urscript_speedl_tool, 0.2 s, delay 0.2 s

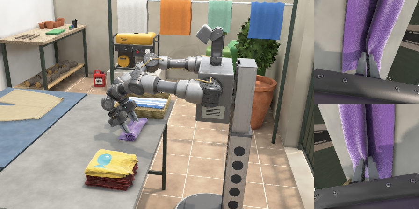R -125 886 1951, 52 84 -15, -84 53 11, 10. L -164 888 1791, 54 84 -3, 83 -53 -18, 5. Base. Camera 923, 1 37 93, 100 -1 0

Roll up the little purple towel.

speedl(in_tool([-0.005, 0.000, -0.001, -0.03, 0.00, 0.00]), a=5) # right
rq_move(240) # right
speedl(in_tool([0.000, -0.007, -0.002, 0.00, 0.00, 0.00]), a=5) # left
rq_move(245) # left
set_base([0.000, 0.000, 0.00])
